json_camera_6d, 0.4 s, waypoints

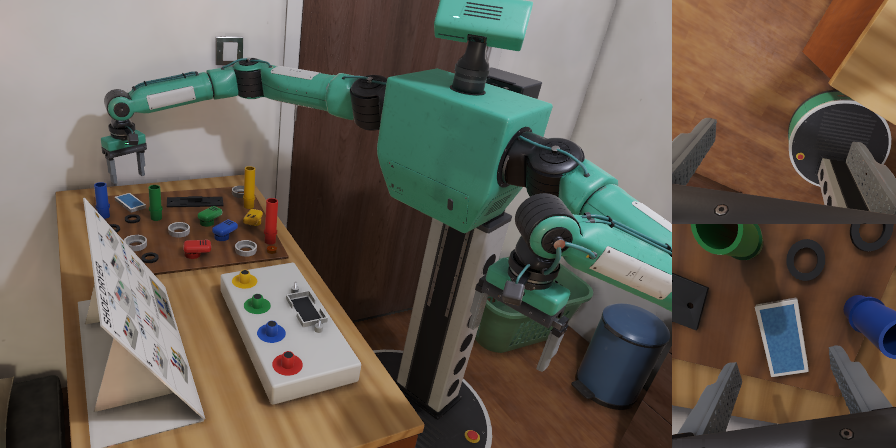R -601 -142 1590, -8 86 50, -69 32 -65, 74. L 270 182 861, -10 87 49, -70 -41 58, 110. Base. Camera 833, 11 -86 -49
{"right": {"position": [-0.601, -0.142, 1.590], "rotation": [0.720, 0.398, -0.569, -0.690, 0.315, -0.652], "gripper": 0.074}, "left": {"position": [0.270, 0.182, 0.861], "rotation": [-0.702, 0.288, -0.651, -0.705, -0.410, 0.579], "gripper": 0.110}, "base": [0.000, 0.000, 0.000]}

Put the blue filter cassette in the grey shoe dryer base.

{"right": {"position": [-0.608, -0.115, 1.611], "rotation": [0.721, 0.400, -0.565, -0.688, 0.315, -0.654], "gripper": 0.074}, "left": {"position": [0.270, 0.182, 0.861], "rotation": [-0.703, 0.290, -0.650, -0.705, -0.411, 0.579], "gripper": 0.110}, "base": [0.000, 0.000, 0.000]}
